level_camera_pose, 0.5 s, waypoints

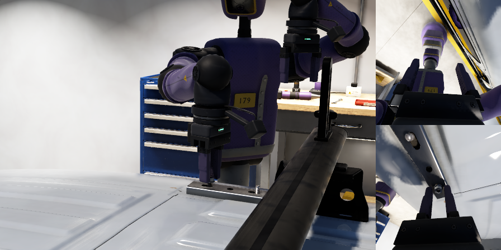R 44 255 842, 0 100 0, -61 0 -79, 21. L 246 104 1083, 0 100 0, -91 0 -41, 68. Camera 1295, 0 20 98, 100 -2 0
R511564460500600500439500421021 L562526521500600500409500459068

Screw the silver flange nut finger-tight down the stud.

R511564460500600499543500410021
